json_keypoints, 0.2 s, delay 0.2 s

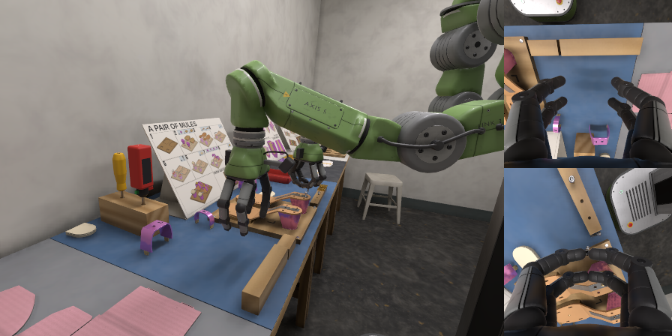R 449 -45 75, 0 -1 -100, -91 42 0, 3, tips 19 -10 131, 18 9 131, -18 6 130, -18 -6 130. L 488 324 114, 0 0 -100, 4 100 0, 68, tips 19 42 147, 18 -42 147, -18 -42 146, -18 42 147. Base. Camera 286 757 347, 39 -88 -26, -91 -42 4
{"right": {"points": [449.6, -43.8, 195.1, 459.8, -49.7, 75.1, 439.0, -40.1, 75.1], "thumb": [18.8, -10.3, 130.9], "index": [18.4, 8.6, 131.4], "middle": [-18.4, 6.5, 130.4], "ring": [-18.4, -6.5, 130.3]}, "left": {"points": [487.7, 324.2, 234.0, 489.8, 367.4, 113.8, 486.4, 279.9, 114.2], "thumb": [18.6, 41.9, 146.8], "index": [18.4, -41.6, 146.8], "middle": [-18.4, -41.8, 146.4], "ring": [-18.4, 41.6, 146.6]}, "base": [0.0, 0.0, 0.000]}

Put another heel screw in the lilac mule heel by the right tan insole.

{"right": {"points": [468.6, 20.7, 215.9, 477.8, 16.0, 95.9, 459.6, 24.4, 95.9], "thumb": [18.8, -7.4, 128.9], "index": [18.4, 3.9, 129.2], "middle": [-18.4, 3.9, 129.2], "ring": [-18.4, -3.9, 129.2]}, "left": {"points": [487.5, 324.5, 234.1, 489.8, 367.6, 113.8, 486.4, 280.0, 114.3], "thumb": [18.6, 41.7, 146.8], "index": [18.4, -41.9, 146.9], "middle": [-18.4, -41.9, 146.6], "ring": [-18.4, 41.7, 146.6]}, "base": [0.1, 0.1, 0.000]}
